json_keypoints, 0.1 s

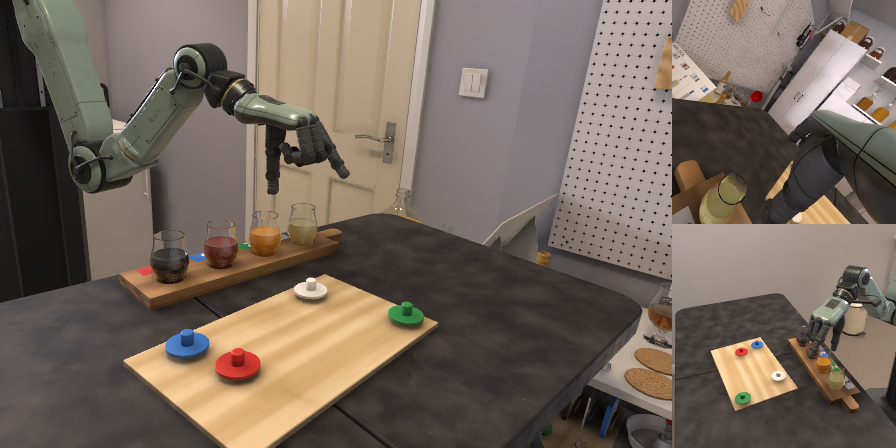R 656 151 1088, 33 11 -94, 89 30 35, 82, tips 19 -13 147, 20 124 149, 8 52 91, -13 48 80. Camera 1181 -499 1293, -54 77 -32, 80 59 7
{"arm": {"points": [616.1, 137.1, 1200.6, 610.7, 135.5, 1070.4, 700.9, 166.0, 1105.9], "thumb": [19.0, -12.8, 147.5], "index": [19.9, 123.6, 148.9], "middle": [7.8, 52.3, 91.2], "ring": [-13.3, 48.2, 79.8]}}

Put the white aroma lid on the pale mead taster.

{"arm": {"points": [616.1, 137.1, 1200.6, 611.0, 135.6, 1070.5, 700.7, 165.9, 1105.8], "thumb": [19.1, -12.7, 147.5], "index": [19.7, 125.6, 148.1], "middle": [8.2, 52.9, 89.9], "ring": [-13.3, 48.1, 79.2]}}
